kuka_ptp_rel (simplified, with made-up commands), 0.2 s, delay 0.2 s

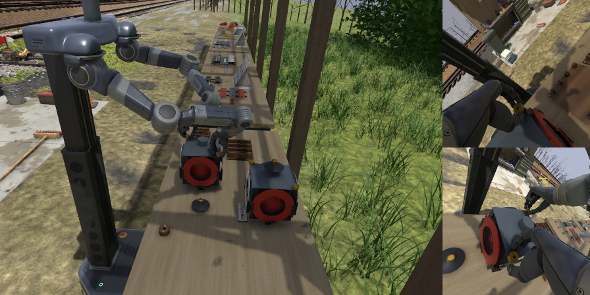R joints 6 66 -59 29 85 -98 -115, 539 -73 212, 0 1 -100, -69 72 1, 31, tips 14 24 124, 24 70 125, 7 70 125, -10 40 66, -22 39 60. L joints 13 74 -102 70 104 -101 -138, 383 81 212, -1 -1 -100, 96 -28 0, 17, tips 16 -32 124, 24 -64 125, 6 -64 125, -10 -43 56, -22 -42 51. Torso joints 819. Base. Camera 553 -1158 841, 0 87 -48, 100 3 5

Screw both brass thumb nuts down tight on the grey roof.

R: PTP_REL {A1 -0.33, A2 0.17, A3 0.07, A4 -0.74, A5 0.06, A6 -0.07, A7 -0.50}
R: GRIP(31.6)
L: GRIP(2.2)
